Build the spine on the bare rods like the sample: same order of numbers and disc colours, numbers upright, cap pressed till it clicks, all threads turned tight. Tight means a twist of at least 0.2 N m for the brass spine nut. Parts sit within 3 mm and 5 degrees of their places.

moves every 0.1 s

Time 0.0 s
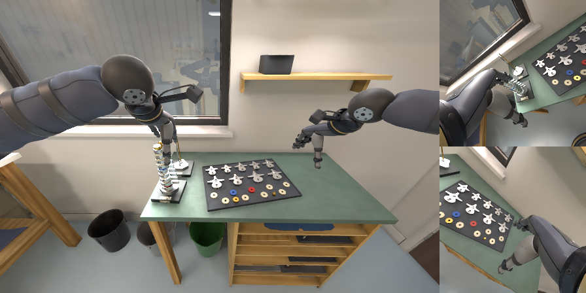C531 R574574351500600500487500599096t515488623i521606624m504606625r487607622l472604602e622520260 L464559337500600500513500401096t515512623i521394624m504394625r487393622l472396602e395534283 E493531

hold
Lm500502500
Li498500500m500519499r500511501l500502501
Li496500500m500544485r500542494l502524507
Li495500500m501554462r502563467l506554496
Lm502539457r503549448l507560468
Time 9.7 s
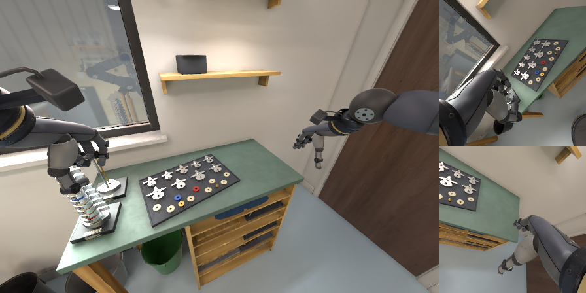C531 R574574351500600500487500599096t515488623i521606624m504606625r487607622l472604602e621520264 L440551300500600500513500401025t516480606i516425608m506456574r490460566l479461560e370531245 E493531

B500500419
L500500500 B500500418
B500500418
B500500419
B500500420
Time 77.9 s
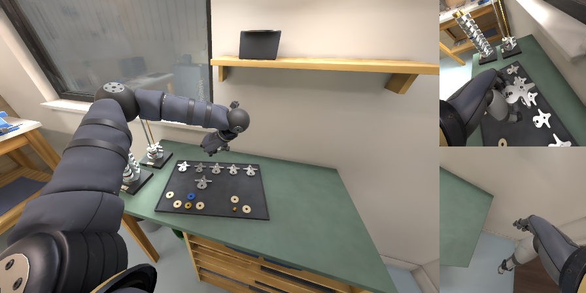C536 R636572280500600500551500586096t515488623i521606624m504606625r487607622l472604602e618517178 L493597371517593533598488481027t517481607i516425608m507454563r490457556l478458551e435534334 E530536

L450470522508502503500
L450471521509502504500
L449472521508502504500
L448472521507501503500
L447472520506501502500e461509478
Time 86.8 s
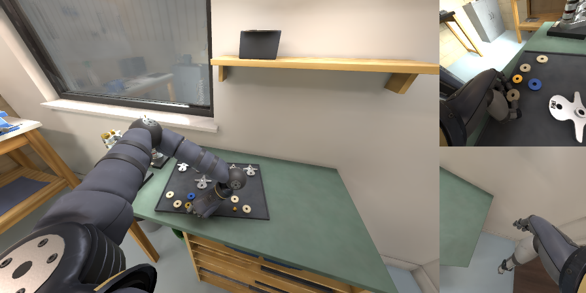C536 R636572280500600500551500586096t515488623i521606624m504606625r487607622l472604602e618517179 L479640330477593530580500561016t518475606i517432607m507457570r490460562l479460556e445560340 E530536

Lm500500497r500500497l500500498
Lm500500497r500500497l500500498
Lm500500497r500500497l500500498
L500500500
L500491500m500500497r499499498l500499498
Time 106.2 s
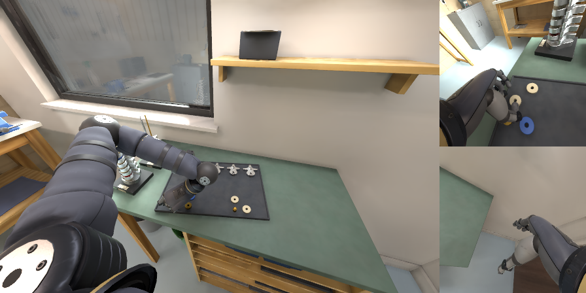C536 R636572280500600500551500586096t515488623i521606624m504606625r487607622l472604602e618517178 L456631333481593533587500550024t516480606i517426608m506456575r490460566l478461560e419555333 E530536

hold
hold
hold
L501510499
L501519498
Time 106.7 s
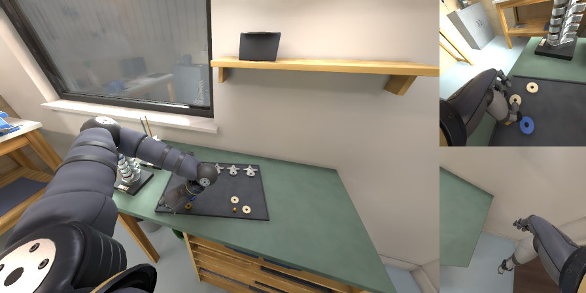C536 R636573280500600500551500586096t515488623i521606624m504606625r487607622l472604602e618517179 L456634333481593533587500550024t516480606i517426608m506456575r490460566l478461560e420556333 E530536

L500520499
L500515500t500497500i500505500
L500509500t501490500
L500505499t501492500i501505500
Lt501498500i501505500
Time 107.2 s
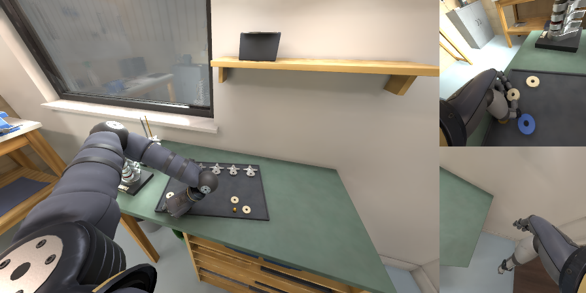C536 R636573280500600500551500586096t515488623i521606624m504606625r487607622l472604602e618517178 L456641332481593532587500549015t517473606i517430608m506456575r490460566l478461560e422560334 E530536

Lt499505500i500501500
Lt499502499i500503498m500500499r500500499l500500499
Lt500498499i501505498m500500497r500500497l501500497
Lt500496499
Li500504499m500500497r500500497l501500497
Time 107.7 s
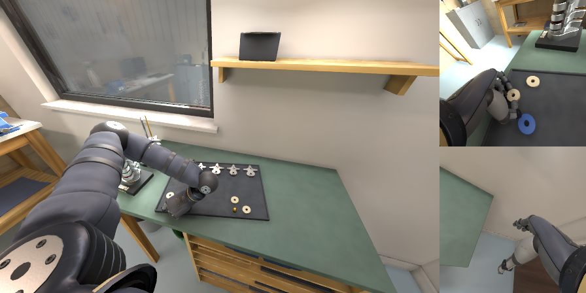C536 R636573280500600500551500586096t515488623i521606624m504606625r487607622l472604602e618517178 L456641332481593532587500549016t517475606i518433607m506456572r490460564l479461557e422560334 E530536

Lt500495499i500505499m500500497r500500497
Lm500500497r500500497l500500498
Lt500495498i501506498m500500497r500500497l500500498
Lt500494498i501507498m500500497r500500497l500499498
L500499501t500493497i501508497m500500497l500499498
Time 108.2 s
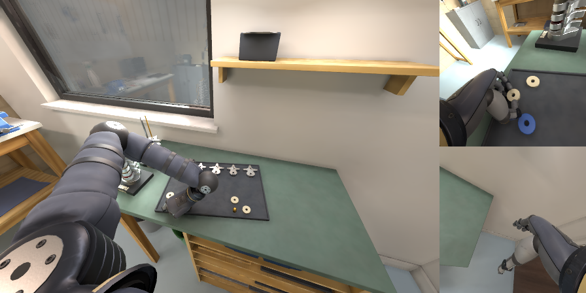C536 R636573280500600500551500586096t515488623i521606624m504606625r487607622l472604602e618517179 L456641332481593532587500549015t517475607i517433607m506456567r491460560l479460554e422560334 E530536

L500491500m500500497r500499498l500499498
L500482500t500494497m500500497l500499498
L499482501t500497498i501505498m500499498r499499498
L499487503500501500500t499498499r499499499
L498491510500505499500m500499501r499498500
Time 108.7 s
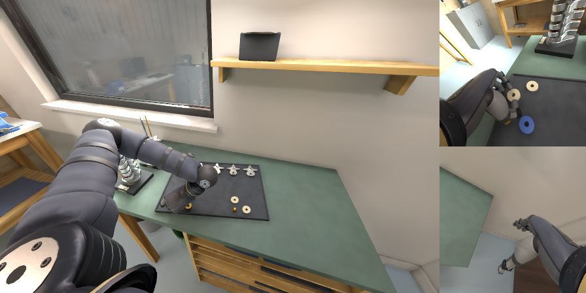C536 R636573280500600500551500586096t515488623i521606624m504606625r487607622l472604602e618517179 L456634333482593533587500549015t518475607i517433608m506455563r490459557l478459551e420557333 E530536

L496493519500509497500m500500501l500500501
L493492529500514493500
L490489537501517490500t500497498
L486482542501519489500
L484476545502520491500t500496498
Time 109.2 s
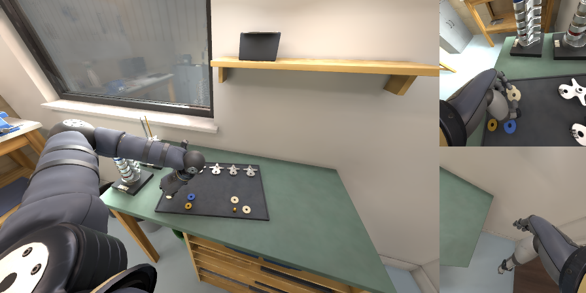C536 R636573280500600500551500586096t515488623i521606624m504606625r487607622l472604602e618517178 L453630347500594535595489528015t517474607i517433608m506455564r490458557l478459552e404554324 E530536

L483470546503520498500i501506498m500500499r500500499l501500499
L482465547504520505500t499495497i501507497r500499499
L481460545504519509500t499494497i501508497l500499499e488494488
L480456541503516510500t500493497r500499499
L478453535502513509500
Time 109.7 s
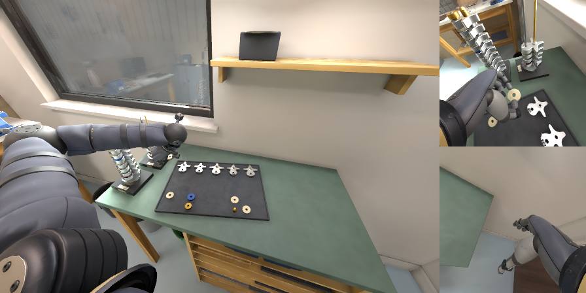C536 R636573280500600500551500586096t515488623i521606624m504606625r487607622l472604602e618517178 L442608374510593536599494489015t517474607i517433608m506455563r490457557l478458551e394552315 E530536

L476451530502511506500
L474449526502509504500i502509496
L472448522501506502500
L470450521500504501500
L467455523500503501500
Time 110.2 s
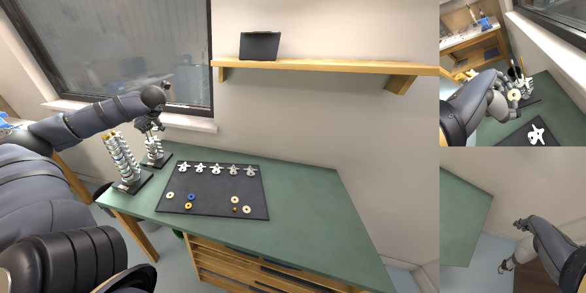C536 R636573280500600500551500586096t515488623i521606624m504606625r487607622l472604602e618517178 L427581388510593536597500474015t517474607i518433608m506455563r490457556l478458551e390552310 E530536

L464467524
L464479523
L470490518
L479498513501499500500
L489501507t500494498i501507497m500499499
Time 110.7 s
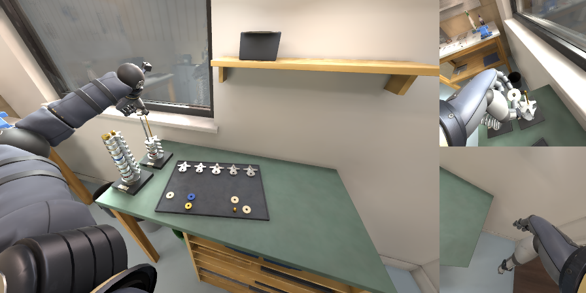C536 R636572280500600500551500586096t515488623i521606624m504606625r487607622l472604602e619517178 L412570398510593535596500473015t517474607i518433608m506455563r490457556l478458551e390551309 E530536

L496500503t499497498i500505498
Lt500498498i500504498m500500501
Lr500501501l501501501
hold
Lm500501501
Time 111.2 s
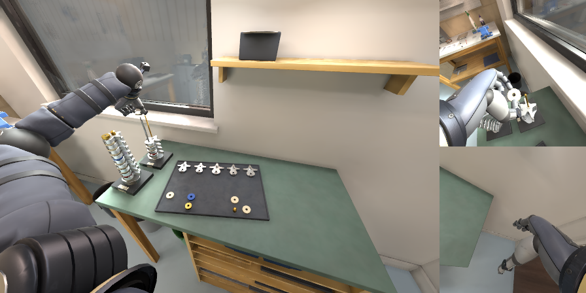C536 R636573280500600500551500586096t515488623i521606624m504606625r487607622l472604602e618517178 L409570399510593536597500474015t517474607i517433608m506455564r490457557l478459552e390551309 E530536

hold
hold
L501505499500500498500
L501509499499500497500
L500510499
L500510499500500499500
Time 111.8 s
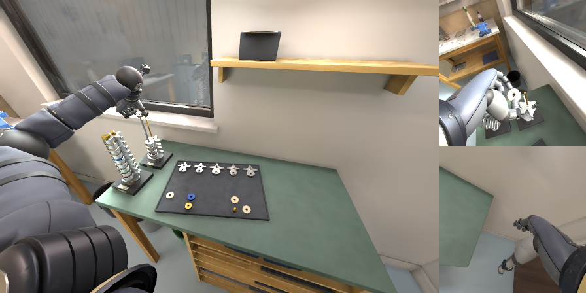C536 R636573280500600500551500586096t515488623i521606624m504606625r487607622l472604602e618517178 L410573399512593536596498474015t517474607i517433608m506456565r490458557l478459552e389552309 E530536

L500513499
L500517500
L500523500
L500530500
L500538500
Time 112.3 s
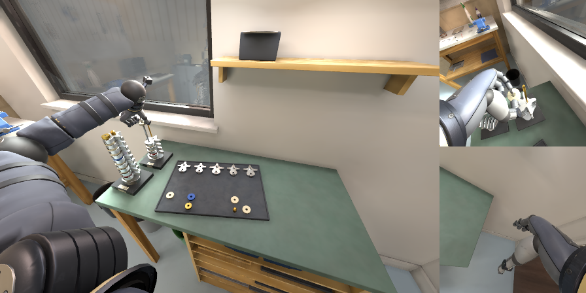C536 R636573280500600500551500586096t515488623i521606624m504606625r487607622l472604602e618517178 L410583399512593536596497474015t517474606i517433608m506456565r490458557l478459552e388555307 E530536

L500543500
L500541500
L500536500
L500527499
L500517499t499499499
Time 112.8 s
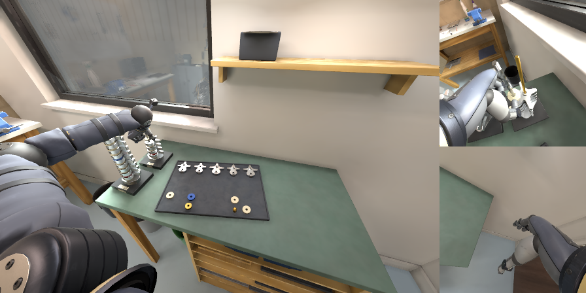C536 R636573280500600500551500586096t515488623i521606624m504606625r487607622l472604602e618517178 L410605399512593536596497474015t517474606i517433608m506456565r490458557l478459552e387558306 E530536

L500509500t499500500i500501500
L500504500t500501500i500499500
Lt500502500i500498500
Lt500504500i499496500
Lt499506500i499493500m500500502r500500502l500500502
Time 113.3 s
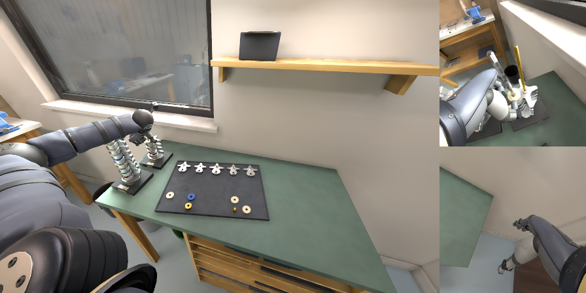C536 R636573280500600500551500586096t515488623i521606624m504606625r487607622l472604602e618517178 L410608399512593536596497474018t517477607i517431608m506456565r490458557l478459552e387558306 E530536

Lm500501506
Lm500500506r500503504l500502505
L500496500t500501500m500500506r500503504l500501503
L500486499r500502504l500500503
L499473497m500500503l501500502
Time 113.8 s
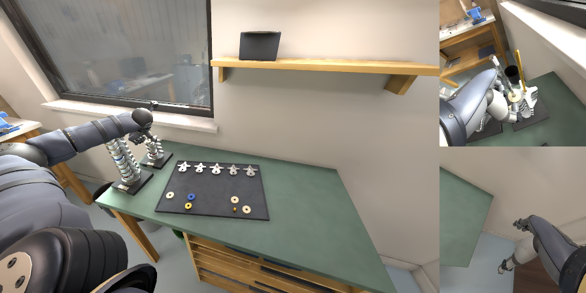C536 R636573280500600500551500586096t515488623i521606624m504606625r487607622l472604602e618517178 L410605399513593536596497474025t516481606i516425608m506457573r490461563l478460557e387558306 E530536

L499459494500499500500r500500502
L499450492t499505502i499495502l500500501
L500448489500498499500r500499501l500500501
L503453485499498498500r500499501
L510465481498498496500r500499501
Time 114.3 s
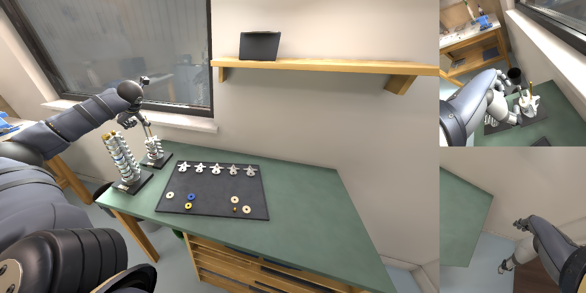C536 R636573280500600500551500586096t515488623i521606624m504606625r487607622l472604602e618517178 L410580394513592536597495476033t515486608i515421610m506456574r490460565l478460559e386557305 E530536

L517479477498498495500l501501501
L523493472497497494500
L529505471497496494500
L536517475497496496500
L541528482498497498500e506493507
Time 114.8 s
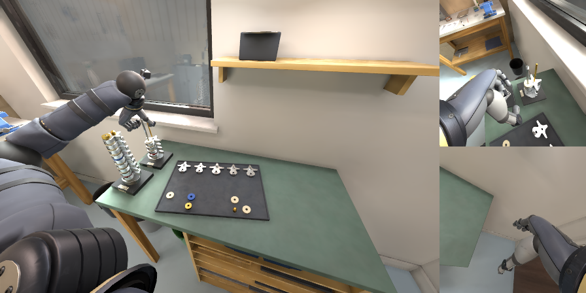C536 R636572280500600500551500586096t515488623i521606624m504606625r487607622l472604602e619517179 L424578380520592533597485482033t515486608i515420610m506456574r490460566l479461560e386556305 E530536

L544538492500497500500e512489513
L545544499502497501500e519485521
L545545505503498503500
L544546509503498504500
L543547511503498504500
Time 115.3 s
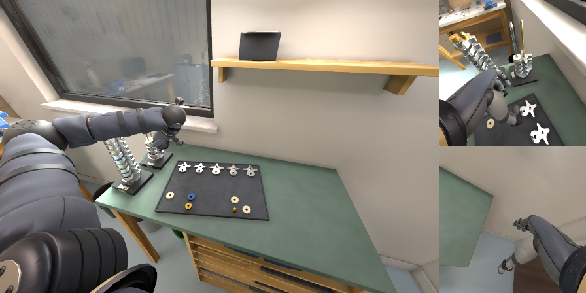C536 R636573280500600500551500586096t515488623i521606624m504606625r487607622l472604602e618517179 L448601380514592538599490487033t515486608i515420610m506456574r490460566l479461560e398549318 E530536

L543546511503499503500
L545544508503499503500
L548540504503498503500
L552536500503498503500
L553530495503498503500e562509521
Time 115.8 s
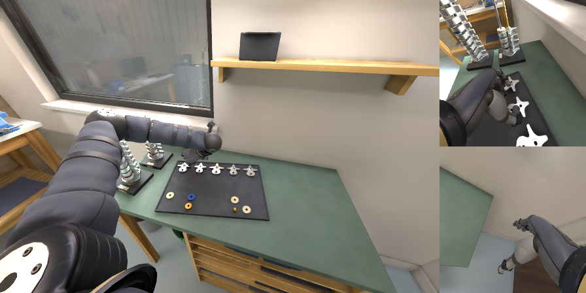C536 R636573280500600500551500586096t515488623i521606624m504606625r487607622l472604602e618517178 L473624383507590543599498490033t515486608i515420610m506456574r490460566l479461560e428551336 E530536

L551522489e555509514
L544514487501499501500
L532507488
L520502491
L509501495
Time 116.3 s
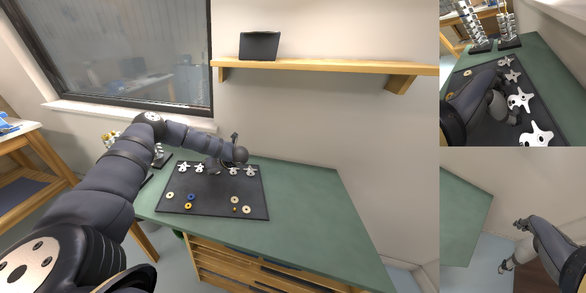C536 R636573280500600500551500586096t515488623i521606624m504606625r487607622l472604602e618517178 L494631378503589545600500492033t515486608i515420610m506456574r490460566l479461560e449555340 E530536

hold
hold
L500499500
hold
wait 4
L499500501
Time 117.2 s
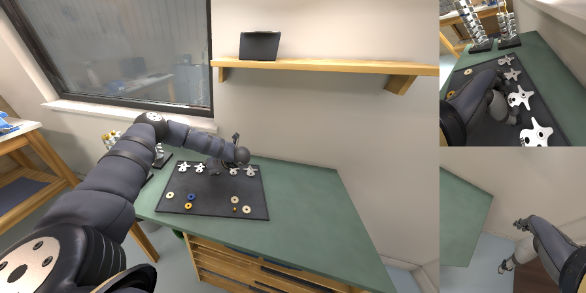C536 R636573280500600500551500586096t515488623i521606624m504606625r487607622l472604602e618517178 L495631377504589545600500492033t515486608i515420610m506456574r490460566l479461560e450555340 E530536

hold
hold
hold
L499510500
L499520501
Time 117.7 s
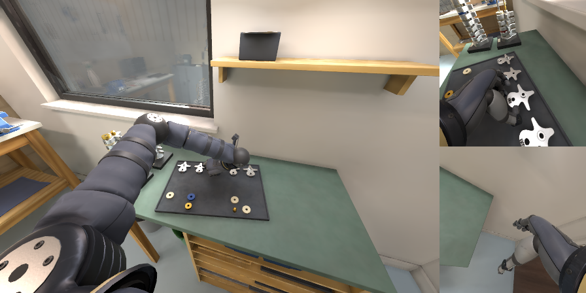C536 R636573280500600500551500586096t515488623i521606624m504606625r487607622l472604602e618517179 L494633378504589545600500492033t515486608i515420610m506456574r490460566l479461560e450556340 E530536

L499521501
L500517500t501497498i501503498
L500510500t500496499i500503499m500500499l500500499
L500504500t501497498i501502498m501500500l500499500
L500502500t500501500i501509499m500500501
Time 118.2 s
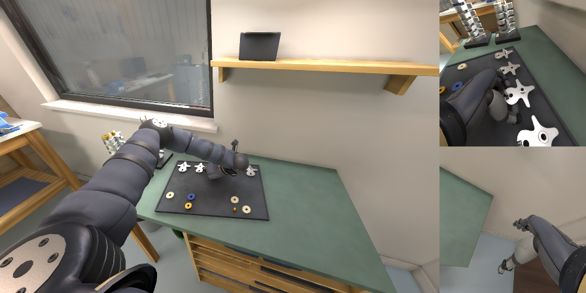C536 R636573280500600500551500586096t515488623i521606624m504606625r487607622l472604602e618517179 L494640378504589545600500492029t516483607i516424608m507456573r490460566l479461560e452560340 E530536

Lt500497500i500502500m500500501l500500499
L499503501t500493499i500504499m500500498r500500497l500500497
Lt501488498i501506498m500500497
L499502500t501489498m500500497r500500497l501500497
Lt501486496i502510496m500500497r500500497l501499498
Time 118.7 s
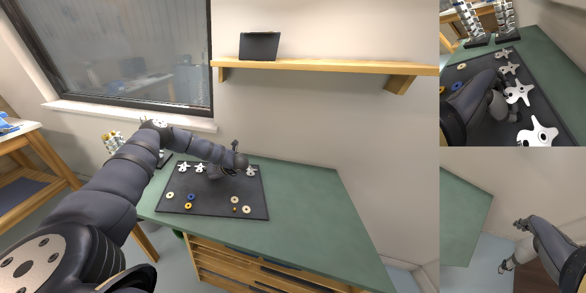C536 R636573280500600500551500586096t515488623i521606624m504606625r487607622l472604602e618517179 L494641378504589545600500492024t517481607i517428607m506456570r490460562l479460556e451561340 E530536

Lm500500497l501499498
Lm500500497r500500497l500500498
L500501500m500500497l500500498
Lm500500497r500499497l500500498
hold
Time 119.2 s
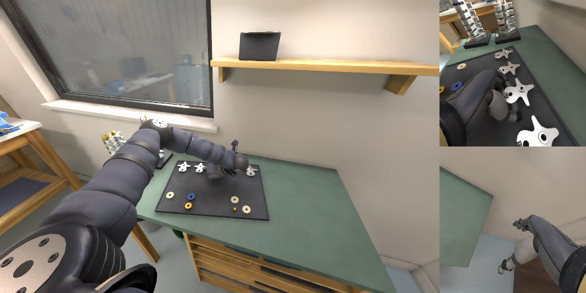C536 R636573280500600500551500586096t515488623i521606624m504606625r487607622l472604602e618517179 L494641378504589545600500492023t517480607i517427607m506456565r490459558l479460553e452561340 E530536

Lm500499498r500499498l500499498
L500499500
L500490500
L499479500t501489497i501510497m500500499r499499499l500499499
L497472501t500493498i500506498
L493470501501500500500t500495499i500505499r500499499
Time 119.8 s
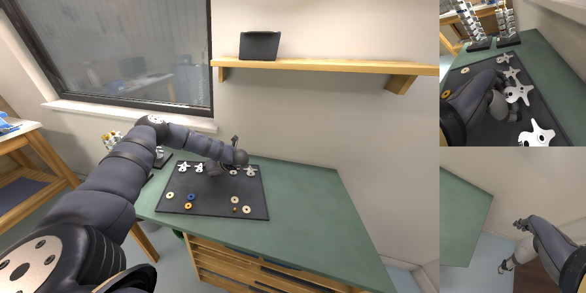C536 R636573280500600500551500586096t515488623i521606624m504606625r487607622l472604602e618517178 L494633378504589545600500492024t516480607i517427607m506455563r490458556l478458551e449557340 E530536

L485465503t500493499i501506498r500499499
L476459506501501500500i501508497
L467454508t501491498i502509497
L462453509501502499500t501490497i501510496
L459453511501502499500t502488497i502511496
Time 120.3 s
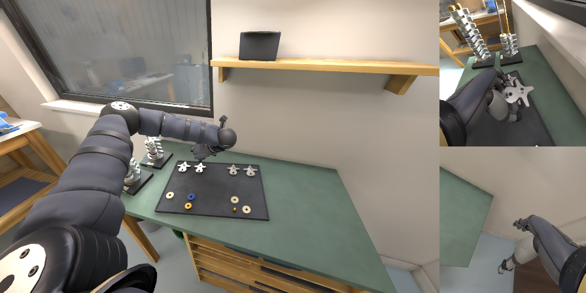C536 R636573280500600500551500586096t515488623i521606624m504606625r487607622l472604602e618517178 L480611382506588546599499490024t516480607i517427607m506455563r490457556l478458550e431546336 E530536

L457455512501502499500t501488497i502512496e454485480
L456458513502502498500e454490477
L455460514502503498500e457497476
L453461515502503499500e460502475
L452462515502502499500
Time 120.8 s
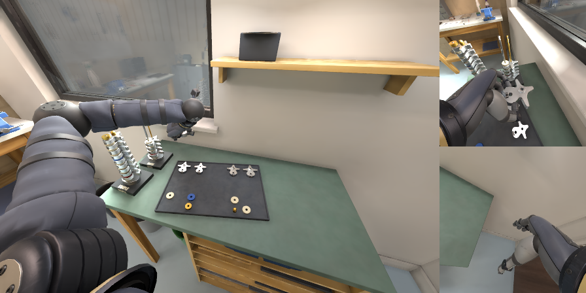C536 R636573280500600500551500586096t515488623i521606624m504606625r487607622l472604602e619518178 L455588389511587548599496484023t516480607i517427607m506455563r490457556l478458550e406542323 E530536

L451463515502502500500
L450465515502503501500
L448471514502504502500
L446477513501504502500
L447487512501504502500
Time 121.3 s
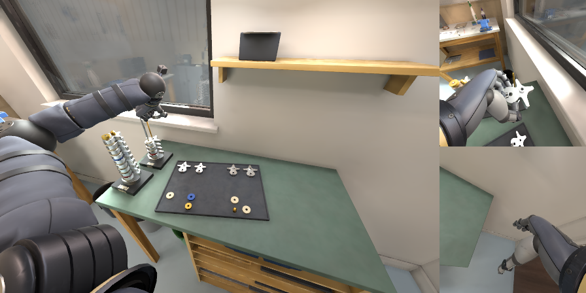C536 R636573280500600500551500586096t515488623i521606624m504606625r487607622l472604602e618517178 L427571397513586549598498478023t516480607i517427607m506455563r490457556l478458550e392549312 E530536

L452495511501503502500
L464500508501502502500
L477501505501502501500
L489501503
L496500501
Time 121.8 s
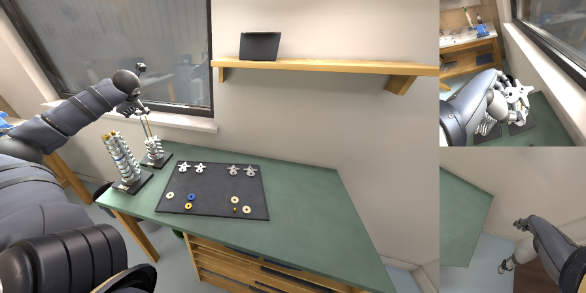C536 R636573280500600500551500586096t515488623i521606624m504606625r487607622l472604602e619517178 L410570401514586549596500473023t516480607i517427607m506455563r490457556l478458550e387555306 E530536

L499500500501500501500
hold
hold
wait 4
L501499499
hold
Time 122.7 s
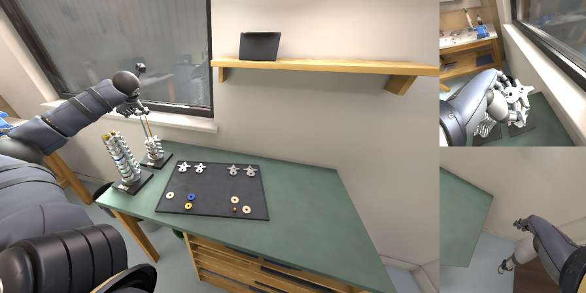C536 R636573280500600500551500586096t515488623i521606624m504606625r487607622l472604602e618517178 L410571401513586550596501473023t516480607i517427607m506455563r490457556l478458550e387555306 E530536

hold
hold
L501504500503500498500
L501508500506500497500
L501510500505500498500
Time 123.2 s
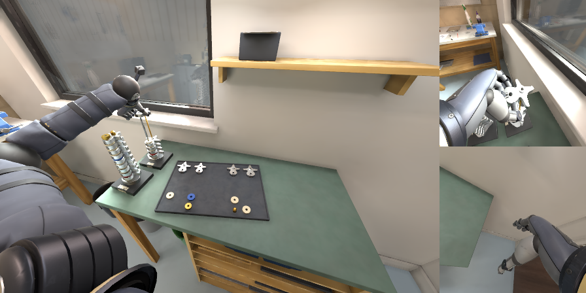C536 R636573280500600500551500586096t515488623i521606624m504606625r487607622l472604602e618517178 L410573401515582554596499473023t516480607i517427607m506455563r490457556l478458550e385557304 E530536

L501508500
L500508499
L500508499
hold
hold
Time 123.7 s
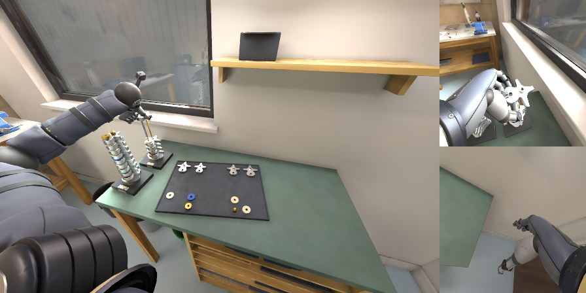C536 R636573280500600500551500586096t515488623i521606624m504606625r487607622l472604602e619517178 L410576401516582555596499473023t516480607i517427607m506455563r490457556l478458550e385559303 E530536

L500499500
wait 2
L500511500
L500523500
L500536500
L500544499
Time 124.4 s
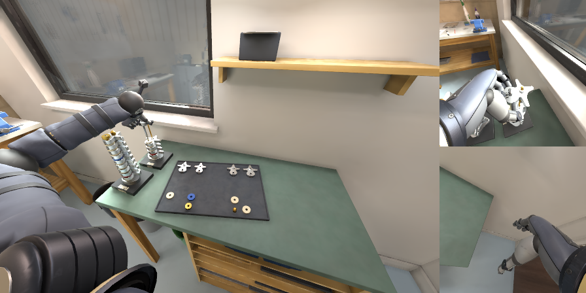C536 R636573280500600500551500586096t515488623i521606624m504606625r487607622l472604602e618517178 L410585402516582555596500473023t516480607i517427607m506455563r490457556l478458550e384560302 E530536

L500545499
L500539500
L500529500
L500519499t501491498i501509497
L500510499t500497499i500503499
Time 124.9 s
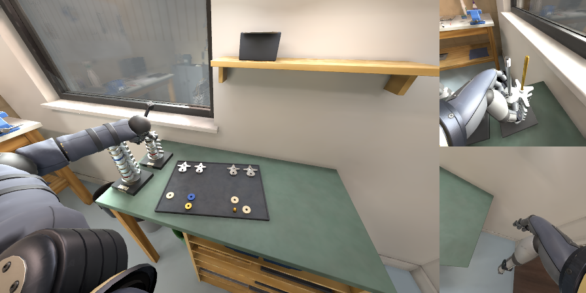C536 R636573280500600500551500586096t515488623i521606624m504606625r487607622l472604602e618517178 L410604401516582555596500473024t516480607i517427607m506455563r490457556l478458550e383561301 E530536

L500504499t500501500i500499500
L500501500t499502500i500498500
Lt498503500i500497500
Lt498504501i500496500
Lt500506503i499495503m500501505r500501504l500502504
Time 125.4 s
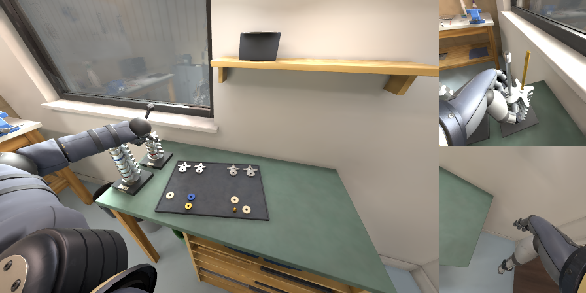C536 R636573280500600500551500586096t515488623i521606624m504606625r487607622l472604602e618517178 L410606401516582555596500473029t514483607i516423608m506455563r490457556l478458550e383561301 E530536

Lt501504503m500501506l500501503
Lm500501510r500502506l501502505
Lm500500508r500501503l501501502
Lm499498509l500500502
Lm499499508r500500502l500500502
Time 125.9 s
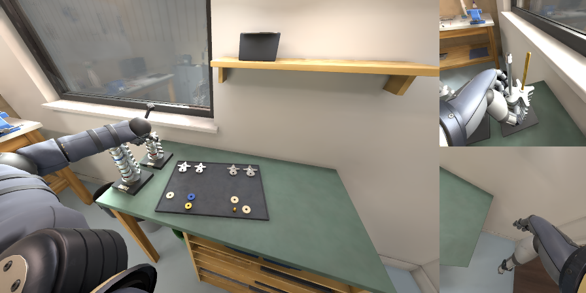C536 R636573280500600500551500586096t515488623i521606624m504606625r487607622l472604602e618517179 L410605401515582555596500473034t515487610i516420610m506457572r490459562l478460556e383561301 E530536

L499497501m500499508
L499486501r500500502l500500502
L499471499t501495496i501505497m500500499r500500503l501501502
L499455495m500500495
L499444491499499499500t500496497
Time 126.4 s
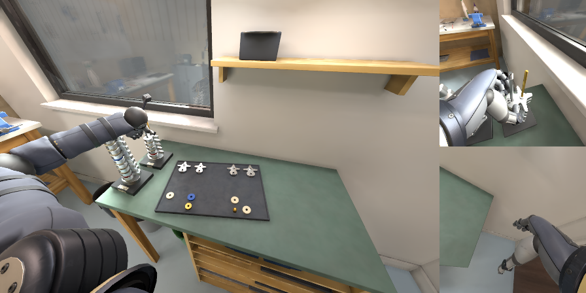C537 R636573280500600500551500586096t515488623i521606624m504606625r487607622l472604602e619517178 L410593400516582555596499474028t516483607i516424608m506456577r490460566l479461559e383561300 E530536

L501439489499498499500t500498499m500500498
L505444489500497497500t500496499i500504499m500501498r500500499
L512455488501497494500t500499500i500501500m500500499r500501500
L520469486503496489500t500497500i500504499m500500498r500500499l500499499
L528484484504495484500t500500501i500499501m500500501r500500501l500500501
